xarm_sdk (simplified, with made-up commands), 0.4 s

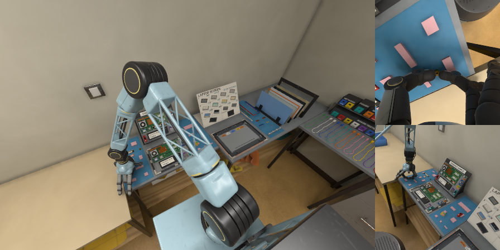R 546 322 12, -8 4 -100, -88 46 9, 5, tips 0 -16 158, 30 118 163, 0 13 161, -30 114 165. Base. Camera 12 168 936, 62 -30 -72, -44 -90 0
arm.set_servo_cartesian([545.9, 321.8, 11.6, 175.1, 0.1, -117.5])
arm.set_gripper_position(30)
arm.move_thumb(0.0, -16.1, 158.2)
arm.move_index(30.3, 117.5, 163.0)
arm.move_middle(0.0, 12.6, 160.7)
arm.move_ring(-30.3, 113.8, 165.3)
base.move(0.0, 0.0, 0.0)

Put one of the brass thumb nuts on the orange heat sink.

arm.set_servo_cartesian([546.7, 320.7, 23.5, 175.1, 0.1, -117.5])
arm.set_gripper_position(0)
arm.move_thumb(0.0, -13.4, 156.7)
arm.move_index(30.3, 113.5, 166.0)
arm.move_middle(0.0, 8.9, 159.2)
arm.move_ring(-30.3, 113.2, 166.2)
